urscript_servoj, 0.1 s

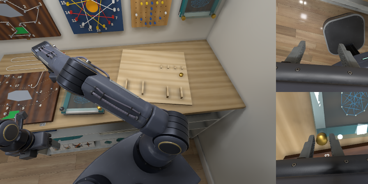R joints -36 77 -44 43 26 75 138, 621 21 72, 0 0 -100, -81 59 0, 32. L joints -3 8 6 131 -29 47 9, 311 201 121, 0 0 -100, -35 -94 0, 72. Torso joints 510. Base. Head -36 58. Camera 29 -39 689, 43 -31 -85, -59 -81 0
servoj([-0.6356, 1.3474, -0.7744, 0.7577, 0.4453, 1.3021, 2.4059]) # right
rq_move(181) # right
servoj([-0.0517, 0.1472, 0.1041, 2.2900, -0.5033, 0.8259, 0.1653]) # left
rq_move(87) # left
set_torso([0.510])
set_base([0.000, 0.000, 0.0000])
set_head([-0.6270, 1.0155])

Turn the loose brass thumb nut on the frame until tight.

servoj([-0.6118, 1.3336, -0.6967, 0.7472, 0.3636, 1.2980, 1.9901]) # right
rq_move(164) # right
set_base([0.000, 0.000, -0.0001])
set_head([-0.6254, 1.0146])
